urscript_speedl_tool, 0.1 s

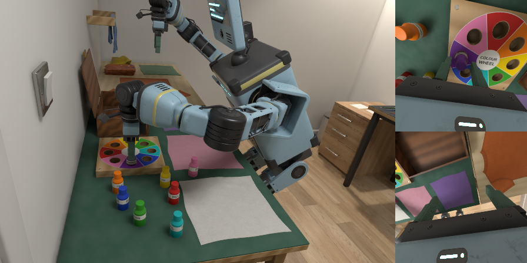R -167 230 1303, 0 100 0, -19 0 98, 110. L -169 481 767, 0 100 0, -19 0 98, 44. Base. Camera 551, 5 44 89, 99 -11 0

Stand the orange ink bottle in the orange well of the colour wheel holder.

speedl(in_tool([0.000, 0.000, 0.000, 0.00, 0.00, 0.00]), a=5) # right
rq_move(0) # right
speedl(in_tool([0.000, 0.000, -0.060, 0.00, 0.00, 0.00]), a=5) # left
rq_move(153) # left
set_base([0.000, 0.000, 0.00])
